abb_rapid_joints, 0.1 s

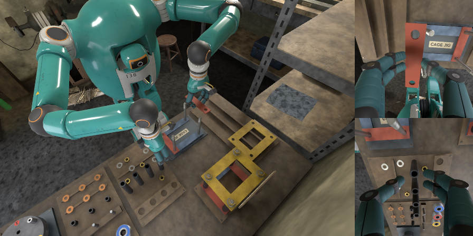R joints 77 45 -50 86 77 -102 53, 523 -163 139, 0 0 -100, 100 -1 0, 33, tips 0 -26 145, 12 25 146, -12 25 147. L joints 94 48 -72 101 -88 91 -17, 452 94 165, 1 3 -100, 0 -100 -3, 25, tips 0 21 145, 12 -21 146, -12 -21 146. Torso joints 476. Base. Camera 794 -251 705, -49 34 -80, 62 79 -5
T_ROB_R: MoveAbsJ [77.1,44.9,-50.3,85.7,77.3,-102.1,52.5], vmax, fine, tool0;
T_ROB_R: g_MoveTo 33.2;
T_ROB_R: Set_thumb [0.0,-25.6,145.4];
T_ROB_R: Set_index [11.5,24.7,146.3];
T_ROB_R: Set_middle [-11.5,24.7,146.5];
T_ROB_L: MoveAbsJ [94.3,47.8,-72.1,100.7,-87.6,91.3,-17.3], vmax, fine, tool0;
T_ROB_L: g_MoveTo 24.6;
T_ROB_L: Set_thumb [0.0,20.6,145.1];
T_ROB_L: Set_index [11.5,-21.0,146.2];
T_ROB_L: Set_middle [-11.5,-21.3,146.1];
Set_torso [475.6];
Set_base [0.0,0.0,0.0];

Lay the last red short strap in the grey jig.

T_ROB_R: g_MoveTo 33.7;
T_ROB_R: Set_thumb [0.0,-26.0,145.4];
T_ROB_R: Set_index [11.5,24.8,146.3];
T_ROB_R: Set_middle [-11.5,24.8,146.5];
T_ROB_L: MoveAbsJ [94.4,47.2,-72.2,100.1,-87.5,91.4,-17.5], vmax, fine, tool0;
T_ROB_L: g_MoveTo 9.7;
T_ROB_L: Set_thumb [0.0,5.2,139.2];
T_ROB_L: Set_index [11.5,-8.5,142.4];
T_ROB_L: Set_middle [-11.5,-9.8,142.7];
